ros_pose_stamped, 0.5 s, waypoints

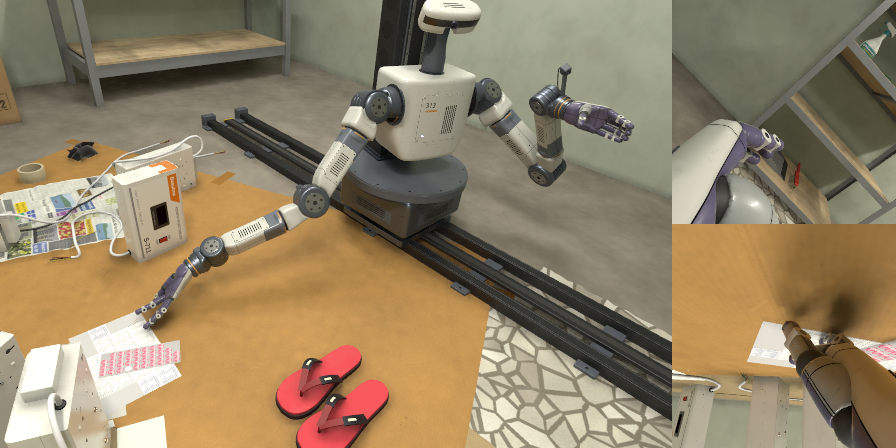R 170 -959 103, -7 -97 22, 41 -23 -88, 17, tips 56 104 74, 23 118 119, 0 153 99, -17 145 97, -40 123 85. L 539 197 589, 81 -58 -7, -58 -81 -4, 96, tips 15 12 123, 21 -106 124, 4 -106 125, -13 -107 122, -28 -104 102. Base. Camera 1220 -937 962, -74 40 -55, 44 90 7
right_pose: {position: {x: 0.1696, y: -0.9594, z: 0.1031}, orientation: {x: 0.157, y: 0.604, z: -0.768, w: 0.144}}
right_gripper: {position: 0.0168}
right_thumb: {thumb_x: 0.0559, thumb_y: 0.1037, thumb_z: 0.0741}
right_index: {index_x: 0.0225, index_y: 0.1176, index_z: 0.1187}
right_middle: {middle_x: 0.0003, middle_y: 0.1533, middle_z: 0.0987}
right_ring: {ring_x: -0.0173, ring_y: 0.1453, ring_z: 0.0973}
right_little: {little_x: -0.0400, little_y: 0.1226, little_z: 0.0847}
left_pose: {position: {x: 0.5393, y: 0.1974, z: 0.5890}, orientation: {x: 0.691, y: -0.238, z: 0.654, w: 0.196}}
left_gripper: {position: 0.0960}
left_thumb: {thumb_x: 0.0150, thumb_y: 0.0120, thumb_z: 0.1231}
left_index: {index_x: 0.0211, index_y: -0.1056, index_z: 0.1242}
left_middle: {middle_x: 0.0040, middle_y: -0.1062, middle_z: 0.1253}
left_ring: {ring_x: -0.0126, ring_y: -0.1069, ring_z: 0.1215}
left_little: {little_x: -0.0282, little_y: -0.1044, little_z: 0.1022}
base: {forward: 0.0000, left: 0.0000, turn_left: 0.000}

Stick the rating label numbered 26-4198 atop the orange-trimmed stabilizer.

right_pose: {position: {x: 0.1692, y: -0.9585, z: 0.1001}, orientation: {x: 0.151, y: 0.607, z: -0.768, w: 0.139}}
right_gripper: {position: 0.0192}
right_thumb: {thumb_x: 0.0559, thumb_y: 0.1037, thumb_z: 0.0740}
right_index: {index_x: 0.0225, index_y: 0.1176, index_z: 0.1188}
right_middle: {middle_x: 0.0044, middle_y: 0.1574, middle_z: 0.0947}
right_little: {little_x: -0.0401, little_y: 0.1226, little_z: 0.0846}
left_pose: {position: {x: 0.5394, y: 0.1970, z: 0.5891}, orientation: {x: 0.691, y: -0.238, z: 0.654, w: 0.196}}
base: {forward: -0.0001, left: 0.0000, turn_left: 0.000}
